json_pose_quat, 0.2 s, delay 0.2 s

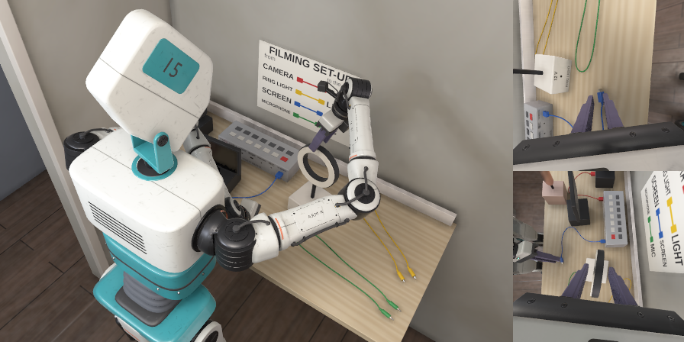R 574 -175 1104, 6 33 -94, 98 -18 0, 48. L 360 -116 835, 52 -14 -84, -85 -16 -50, 23. Base. Camera -405 -581 2049, 58 38 -72, 56 -82 2
{"right": {"position": [0.574, -0.175, 1.104], "rotation": [0.110, -0.756, -0.631, -0.133], "gripper": 0.048}, "left": {"position": [0.360, -0.116, 0.835], "rotation": [0.126, -0.720, 0.634, -0.252], "gripper": 0.023}, "base": [0.000, 0.000, 0.000]}

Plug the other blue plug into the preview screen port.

{"right": {"position": [0.574, -0.175, 1.103]}, "left": {"position": [0.360, -0.116, 0.821], "rotation": [0.125, -0.721, 0.633, -0.252]}}
